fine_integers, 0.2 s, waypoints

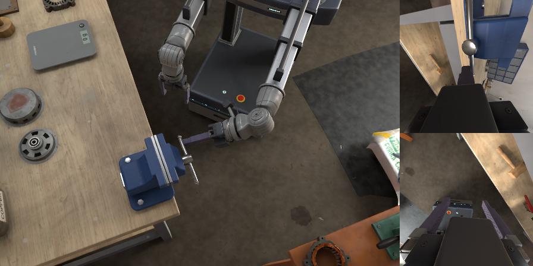R 614 -124 789, 0 0 -100, 0 -100 0, 80. L 811 13 916, 44 -77 -46, 34 -34 88, 0. Camera 1146 194 1834, -38 -15 -91, -41 91 2
61373,-12410,78860,31413,1,-31,8000,81146,1347,91591,19576,6494,2427,0

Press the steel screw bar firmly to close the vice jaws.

61392,-12421,78870,31416,-1,-13,8000,81151,1224,92237,19308,6379,2540,0
